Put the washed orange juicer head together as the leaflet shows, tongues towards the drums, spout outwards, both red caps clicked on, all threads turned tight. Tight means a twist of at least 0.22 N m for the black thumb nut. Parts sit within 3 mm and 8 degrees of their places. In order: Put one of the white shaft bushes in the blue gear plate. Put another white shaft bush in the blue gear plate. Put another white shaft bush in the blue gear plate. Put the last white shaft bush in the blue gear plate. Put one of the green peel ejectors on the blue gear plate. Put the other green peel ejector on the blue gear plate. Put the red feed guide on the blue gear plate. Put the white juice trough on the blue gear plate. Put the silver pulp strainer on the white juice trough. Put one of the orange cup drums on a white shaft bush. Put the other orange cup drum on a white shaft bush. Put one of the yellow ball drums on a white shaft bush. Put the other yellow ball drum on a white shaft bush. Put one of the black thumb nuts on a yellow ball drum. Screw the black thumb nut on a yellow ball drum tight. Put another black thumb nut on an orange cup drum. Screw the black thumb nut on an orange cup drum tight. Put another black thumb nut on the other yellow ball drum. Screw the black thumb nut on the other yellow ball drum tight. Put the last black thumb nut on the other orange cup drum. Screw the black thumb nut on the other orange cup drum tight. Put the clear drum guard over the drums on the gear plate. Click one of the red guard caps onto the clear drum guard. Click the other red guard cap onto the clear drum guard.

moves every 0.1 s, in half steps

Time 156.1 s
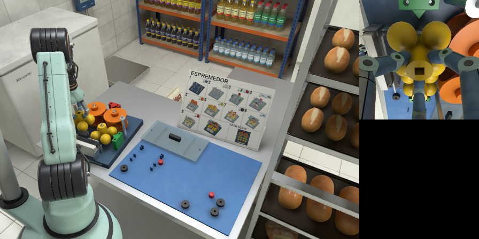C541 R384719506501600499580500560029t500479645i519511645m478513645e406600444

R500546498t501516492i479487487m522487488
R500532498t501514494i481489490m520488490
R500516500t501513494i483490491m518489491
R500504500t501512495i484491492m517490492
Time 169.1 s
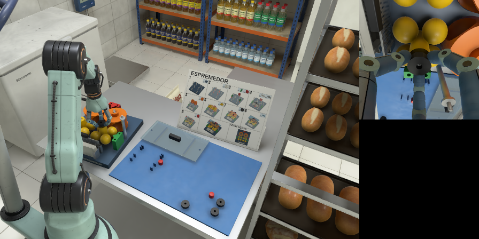C541 R411720494500600499582500558027t500479646i518511646m481511646e421602428

R500502500500604500500t500505498i491499497m511494495
R500502500500606500500t500503499i493499498m509495496
R500502500500608500500i494499498m508495497
R502502500500606500500t500503499m507495497
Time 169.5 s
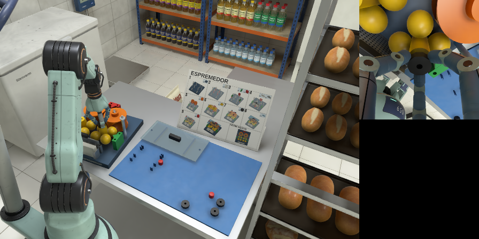C541 R411720494500600499598500481028t500478646i519511646m481512646e421602428

R502502500500608500500i494499498
R500502500500608500500t500503499m507496497
R500502500500606500500
R500502500500600500500
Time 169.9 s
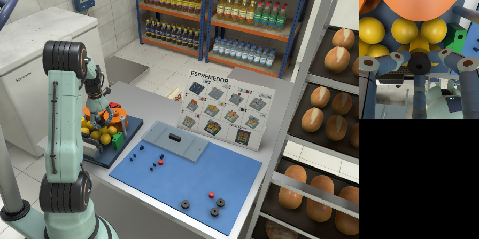C541 R411720494500600499554500416028t500478647i519511646m481512646e421602428

R500502500500562500500
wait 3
R500502500500500500500t500501499i497500499m503498498
Rt500499500i499500500m501500500
Rt500498500i502501500m498501500
Rt500496500i504502500m497502500
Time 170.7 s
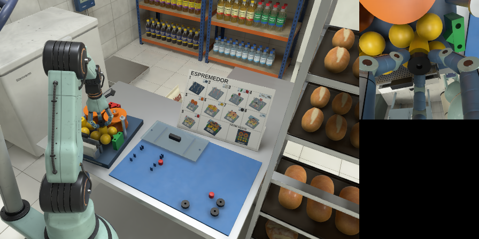C541 R411720494500600499537500407031t500477646i520512646m480512646e421602428

Rt500496500i504502500m496502500
Rm498501500
Rt500498500m498500500
hold
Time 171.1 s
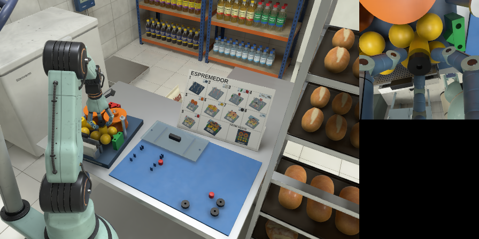C541 R411720494500600499537500407039t500472646i524514647m477514646e421602428

R500500500500474500500
R500500500500430498500
R500498500502402498500
R500498500500392500500
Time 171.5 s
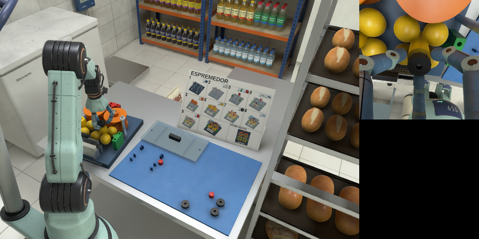C541 R411720494500600500580500440039t500472646i524514647m476514646e421602428

R500498500500392500500
R500500500500390500500
R500500498500388500500
R500500500500390500500
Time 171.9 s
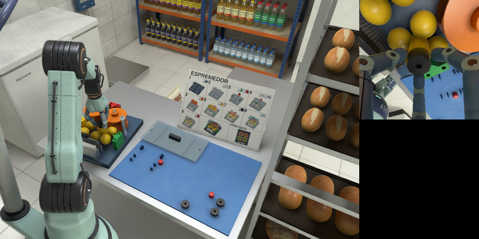C541 R411720494500600500598500520039t500472646i524514647m476514646e421602427

R500500500500394500500
R500500500500390500500
R500500500500392500500
R500500500500390500500
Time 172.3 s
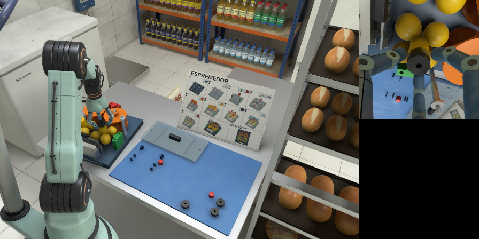C541 R411720494500600500551500586039t500472646i524514647m476514646e421602427

R500500500498392500500
R500500500498392500500
R500500500500394500500
R500500500500390500500
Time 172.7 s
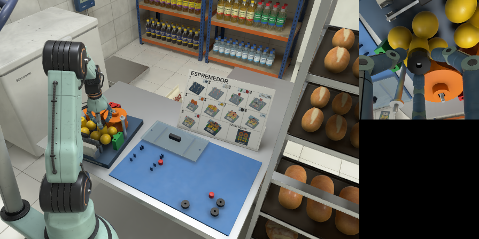C541 R411720494500600500472500596039t500472646i524514647m476514646e421602428

R500500500500390500500
R500500500500390500500
R500500500500390500500
R500500500500390500500
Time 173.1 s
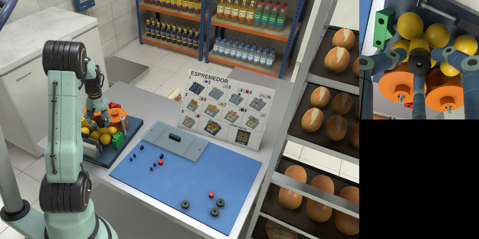C541 R411720494500600500410500543039t500472646i524514647m476514646e421602428

R500500500500392500500
R500500500500392500500
R500500500500392498500
R500500500500390498500
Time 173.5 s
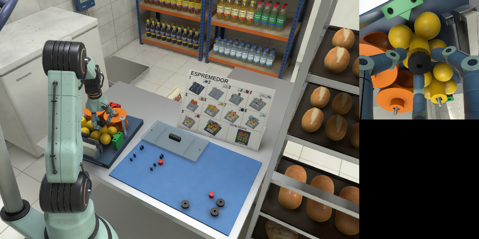C541 R411720494500600500407500463039t500472646i524514647m476514646e421602428

R498500500500390500500
R500500500500390500500
R500500500500392500500t500505500i496498500m504498500
R500500500500394500500
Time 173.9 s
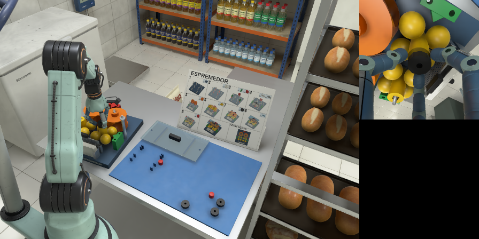C541 R411720494500600500465500406035t500475646i522513647m478513646e421602428

R500500500500418500500t500505500i496498500
R500500500500460500500t500503499i496498499m503498499
R500500500500514500500t500510496i487492494m512493495
R500500500500568500500t500515493i480488489m520489490
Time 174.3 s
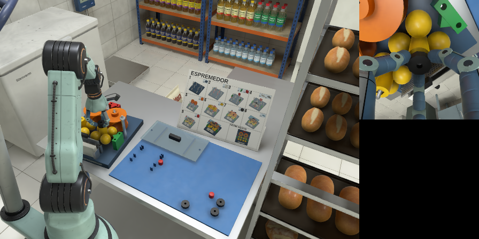C541 R411720494500600500478500402028t500479646i519511646m481511646e421602428

R500500500500600500500t500513494i482490490m517490491
R500500500500610500500i483491491m515491492
R500498500500608500500t500512495
R500498500500608500500t500511495i484492492m514492493
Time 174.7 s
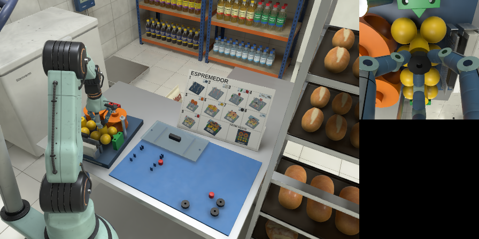C541 R411720494500600499414500449027t500479646i519510646m481510645e421602428

R500500500502610500500m513493493
R500500500502610500500t500510496i485493493m513493494
R500498500500608500500m512493494
R500498500500608502500
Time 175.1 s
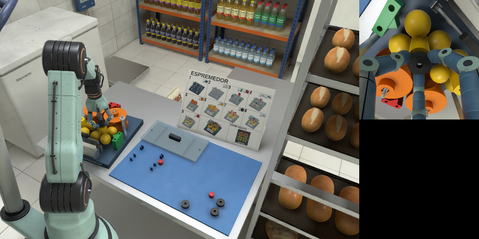C541 R411720494500600500404500529027t500479646i519510646m481510646e421602427

R500500500500610502500i486493493
R500500500500610500500
R498500500500608500500t500509496m511494495
R498500500500610500500i487494494
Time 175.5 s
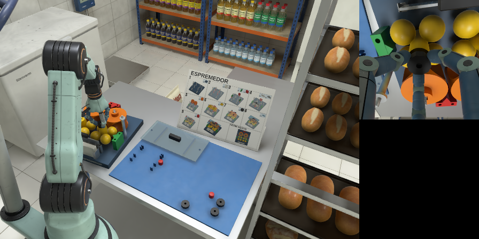C541 R411720494500600500458500591027t500478646i519510646m481510646e421602428

R500500500500610500500
R500500500500608500500t500510496i487494494m512494494
R500500502500608500500
R500500502502610500500
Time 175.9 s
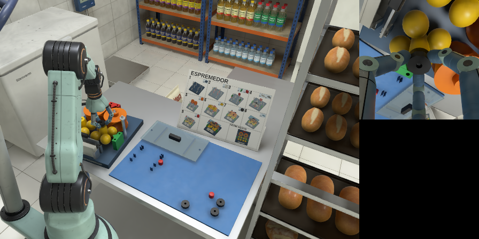C541 R411720494500600499539500592027t500478646i519510646m481510646e421602428

R500500502502608500500
R500500502500608500500
R500500502500610500500
R500500502502608500500
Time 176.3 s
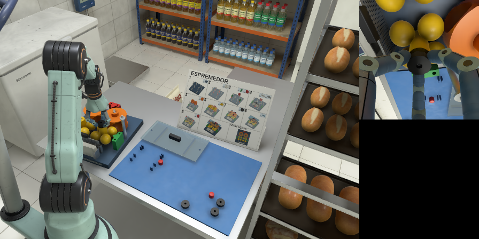C541 R411720494500600499594500533027t500479646i519511646m481510646e421602428

R500500502502610500500
R500500502500610500500
R500500502500610500500
R500500502500608500500
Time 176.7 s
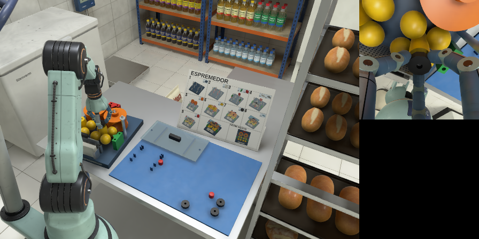C541 R411720494500600499588500453027t500479646i518511646m481510646e421602428

R500500500502608500500t500505498i493496497m507497497
R502500500500610500500t500499500i500499500m500499500
R502500500500584500500t500497500i502501500m498501500
R500500500500538500500t500496500i503502500m497502500
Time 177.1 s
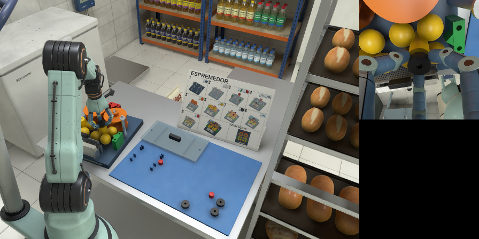C541 R411720494500600500539500408032t500476646i520511646m479512646e421602428

hold
R500500500
Rt500499500i502501500m499501500
Rt500498500m499501500
hold
R500500500500476500500t500499501m499501501
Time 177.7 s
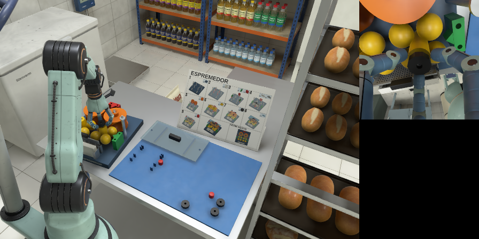C541 R411720494500600500537500407038t500473646i523513646m477513646e421602428

R500500500500432500500
R500500500500402500500i501501500
R500500500500392500500
R500500500500392500500
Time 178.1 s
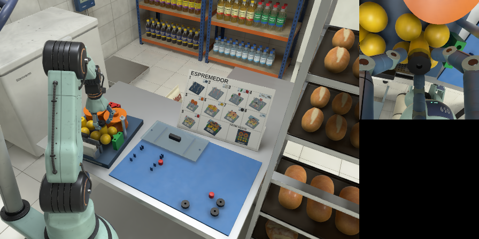C541 R411720494500600500586500448040t500472647i524514646m476514647e421602428

R500500500500390500500
R500500500500390500500
R500500500500390500500
R500500500500392500500
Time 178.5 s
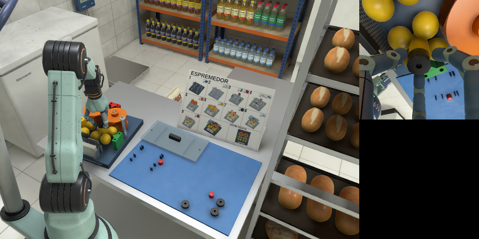C541 R411720494500600500596500529040t500472647i524514646m476514647e421602428

R500500500500390500500
R500500500500392500500
R500500500500390500500
R500500500500390500500
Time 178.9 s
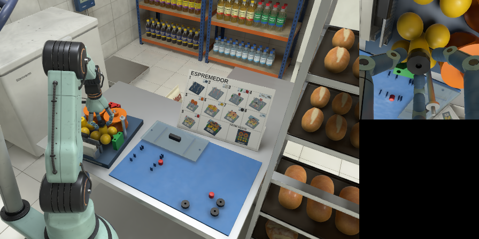C541 R411720494500600500542500591040t500472647i524514646m476514647e421602428

R500500500500392500500
R500500500500390500500
R500500500500390500500
R500500500500390500500
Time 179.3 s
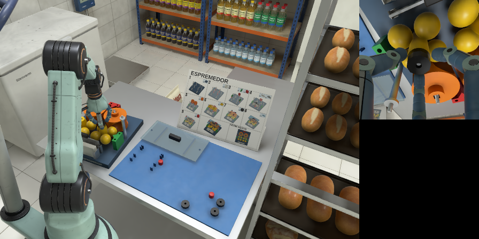C541 R411720494500600500463500593040t500472647i524514646m476514647e421602428

R500500500500390498500
R500500500500392498500
R500500500500392500500
R500500500500392500500
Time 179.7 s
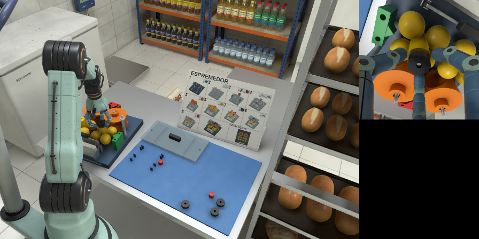C541 R411720494500600500406500534040t500472647i524514646m476514647e421602428

R500500500500390500500
R500500500500392500500
R500500500500390498500
R500500500500388498500
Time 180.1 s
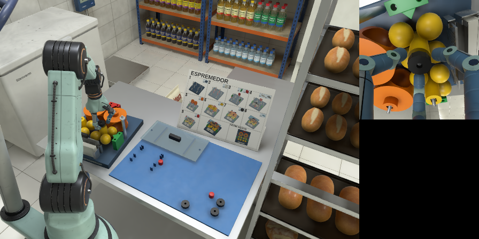C541 R411720494500600500412500453040t500472647i524514646m476514647e421602428

R500500500500392500500
R500500500500392500500t500506500i497498501m505497500
R500500500500390500500
R500500500500414500500i496497500
